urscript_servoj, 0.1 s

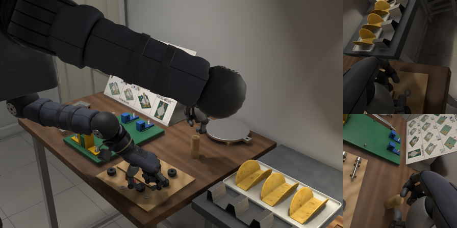R joints 62 45 -87 89 98 -44 -48, 509 -140 132, 0 0 -100, 19 98 0, 14, tips 18 26 107, 18 67 108, 6 44 74, -10 40 66, -22 39 59. L joints 6 -3 -68 90 -13 -63 31, 296 -182 30, 0 0 -100, -75 66 0, 13, tips 18 -27 106, 18 -67 107, 6 -43 74, -10 -40 66, -21 -39 59. Torso joints 921. Base. Camera -164 -884 699, 55 70 -46, 79 -61 0
servoj([1.0734, 0.7901, -1.5147, 1.5528, 1.7099, -0.7664, -0.8394]) # right
rq_move(218) # right
set_thumb([0.018, 0.026, 0.107]) # right
set_index([0.018, 0.067, 0.108]) # right
set_middle([0.006, 0.044, 0.074]) # right
set_ring([-0.010, 0.040, 0.066]) # right
set_little([-0.022, 0.039, 0.059]) # right
servoj([0.1073, -0.0589, -1.1879, 1.5721, -0.2340, -1.0969, 0.5376]) # left
rq_move(220) # left
set_thumb([0.018, -0.027, 0.106]) # left
set_index([0.018, -0.067, 0.107]) # left
set_middle([0.006, -0.043, 0.074]) # left
set_ring([-0.010, -0.040, 0.066]) # left
set_little([-0.021, -0.039, 0.059]) # left
set_torso([0.921])
set_base([0.000, 0.000, 0.0000])

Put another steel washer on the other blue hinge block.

rq_move(217) # right
set_thumb([0.017, 0.026, 0.107]) # right
set_middle([0.006, 0.044, 0.073]) # right
set_ring([-0.010, 0.040, 0.065]) # right
set_little([-0.021, 0.039, 0.059]) # right
servoj([0.1588, -0.0437, -1.2543, 1.5032, -0.2242, -1.0520, 0.6271]) # left
rq_move(219) # left
set_ring([-0.010, -0.040, 0.065]) # left
set_little([-0.021, -0.040, 0.059]) # left
